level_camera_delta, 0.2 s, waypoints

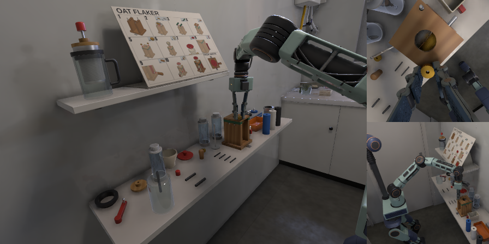R 246 297 874, -6 100 -3, 99 7 15, 23. Base. Camera 480, -4 33 94, 99 11 0

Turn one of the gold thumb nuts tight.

R499499502500500501494 B500500500
